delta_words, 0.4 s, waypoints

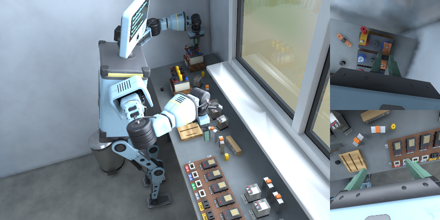R 41 909 871, 0 100 1, 23 1 -97, 110. L 98 945 1827, -5 98 20, 98 0 22, 19. Base. Camera 1113, -10 65 75, 99 15 0

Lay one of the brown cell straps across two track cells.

R right 0 L down 13 tipaway 0 close 19 B500500500
